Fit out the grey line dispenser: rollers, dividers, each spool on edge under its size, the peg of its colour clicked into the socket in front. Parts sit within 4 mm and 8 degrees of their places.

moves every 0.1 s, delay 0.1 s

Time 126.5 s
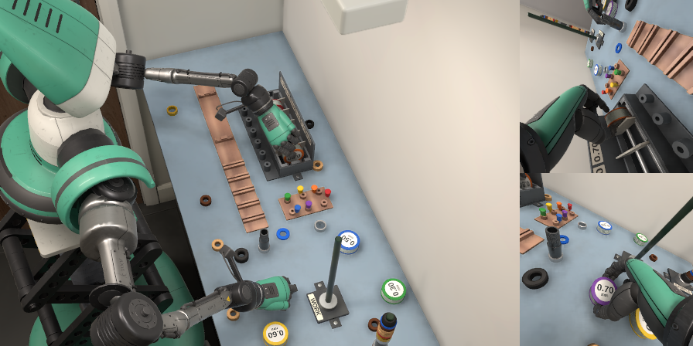C553 R508881446493597525595499531054t515510624i524579625m506580626r490540566l479539559e445779379 L521867546550585516469500595016t515476624i515432626m506457566r490460559l479461553e413835586

Rt501513499i499496500m500496499r500500497l501501498 Lm500500503r500500503l500500503
Rt501516498i499494499m500494498 Lm500500502r500500502
Ri499493499m500493498r500500497l501501497 Lm500500502r500500502l500500502
Rt501515498i499491499m500491498r500500497 Lr500500502
Rl500500498 Lr500500502l501500502
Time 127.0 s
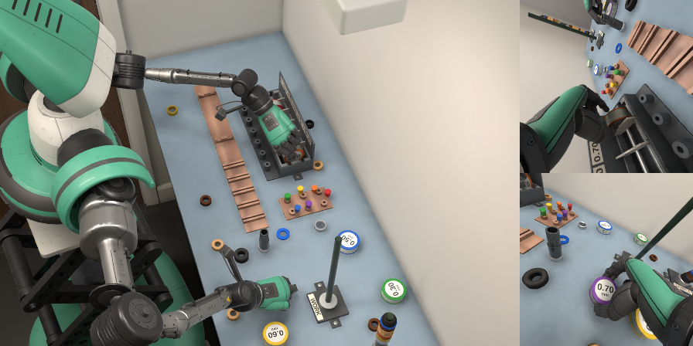C553 R508881446493597525595499531052t515513624i524579625m506580625r490540562l479540556e445779379 L521867546550585516469500595015t515475624i515431626m507458572r490460564l479461558e413835586

Rr500500497l500500498 Lm500499502r500500502
Ll500500501
R500494500t500515498r500501497l500501498 L499496500
R500484500 L497490499
R500472501r500501498l500501498 L494482498498500500500
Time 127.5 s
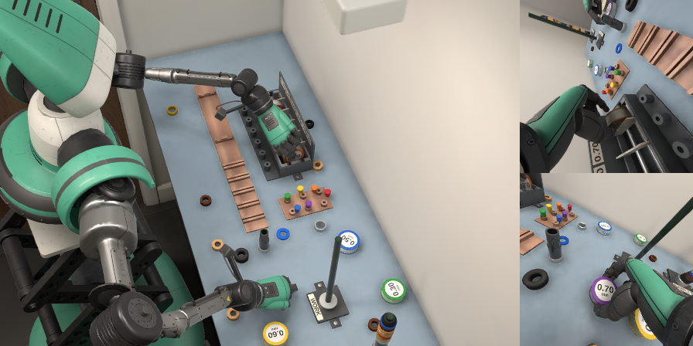C553 R508878445493597525595499531052t515512624i524579625m506579625r490540559l478541553e445777379 L520865546550585516469500595016t515475624i515431626m507457574r490460566l478461559e412835586

R501463505501500501500 L492477496496499499500
R504457513504500502500r500501498l500501498 L492476495493499498500
R507454523507499503500 L493479494489498497500
R510457532509498504500 L494483493487498496500
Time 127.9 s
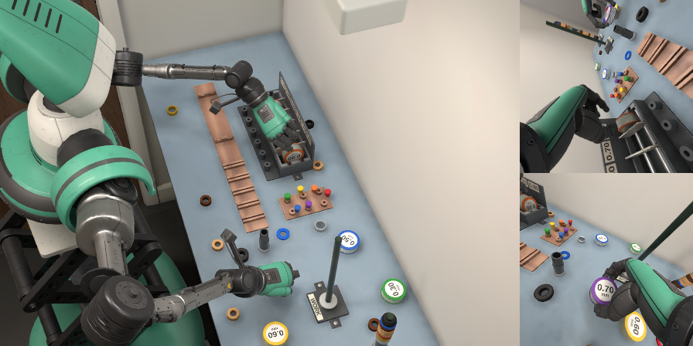C553 R509862450491595529595499531052t515512624i524579625m506579625r490541557l478542551e444764382 L517856543552585509468510594016t515475624i515431626m507457574r490460566l478461559e410835588

R511463538511497504500r500502499 L495485493486497496500
R512471539512497504500e530469525 L495486494487498496500
R512481536511498504500e526487517 L496488495489498496500
R511489533510499504500e516516499 L496490496491498497500
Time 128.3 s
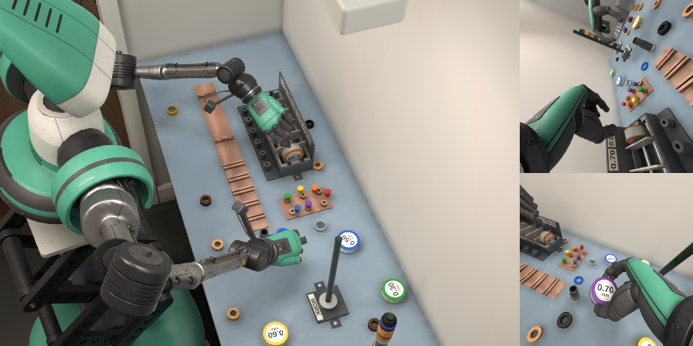C553 R513850466484589542594500535052t515512624i524579625m506579625r490543556l478542551e455752390 L516850541557582496466528590016t515475624i515431626m507457574r490460566l478461559e405838588

R509492532510499504500 L497491494492499498500
R511493537512498504500 L497489494490499497500
R514496546514497505500 L495487492488498496500
R516500554516496506500 L494486493486497496500
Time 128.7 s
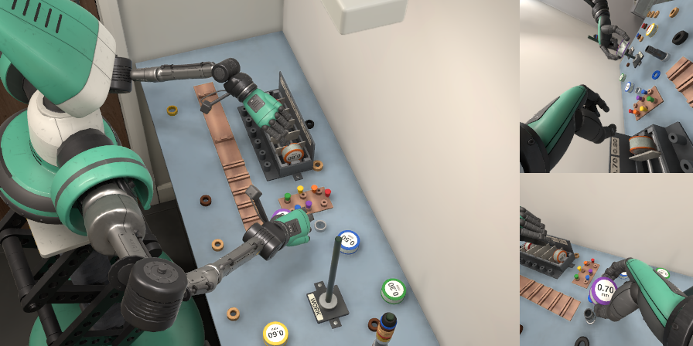C553 R517847479478582553593501537052t515512624i524579625m506579625r490543556l478542551e458764387 L514847538560579488465539585016t515475624i515431626m507457574r490460566l478461559e403840587

R517502557516497507500 L494484492485497495500
R517503557516497507500 L495485492485497495500
R517504556517497506500 L496486491486498496500
R515505553516498505500t502516498 L499490491487498496500
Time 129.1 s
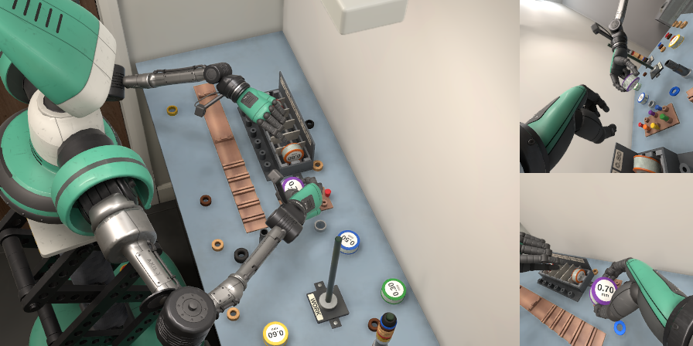C553 R523847502467566568591501542052t515512624i524579625m506579625r490543556l478542551e468795390 L512840534566571475465558574016t515475624i515431626m507457574r490460566l478461559e398844584

R514506548514498505500 L502495491489498497500
R511505539511498504500 L505501492493499498500
R507505527508499503500 L507504494497500499500
R504503515 L506505496499500499500
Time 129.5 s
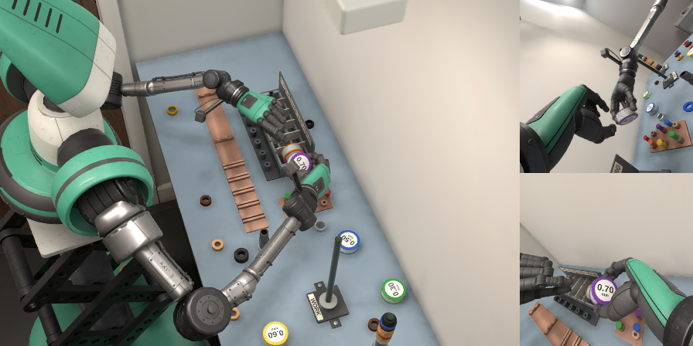C553 R527849521460550577589500546052t515512624i524579625m506579625r490543556l478542551e473819404 L514839531569565468466568565016t515475624i515431626m507457574r490460566l478461559e396847580

R502501507502500500500 L503502497
R501500502501500500500 L501501499
hold
hold
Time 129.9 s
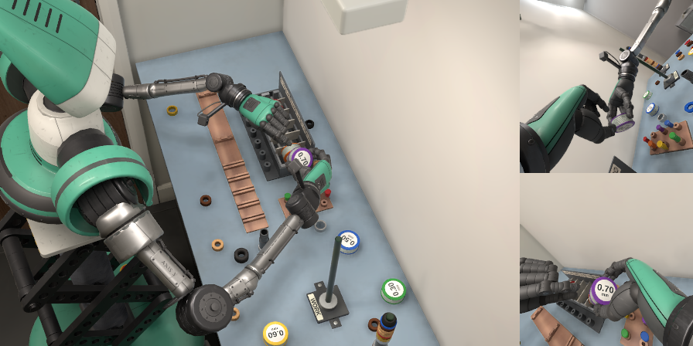C553 R528849523460547579589499546052t515512624i524579625m506579625r490543556l478542551e474823408 L515840530569564467466569565016t515475624i515431626m507457574r490460566l478461559e397848579

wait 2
L504502499500499501500t500503500i500498500
L509505499501498501500t500504500i500497500
L513509497
L514511495
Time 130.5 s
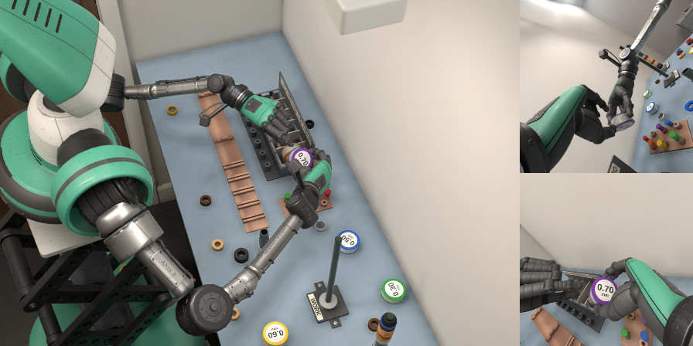C553 R528849523460547579589499546052t515512624i524579625m506579625r490543556l478542551e474823408 L517841530569565469465568564018t515477624i515430626m507457574r490460566l478461559e399848578

L511511494
L508508495
L504504498
hold
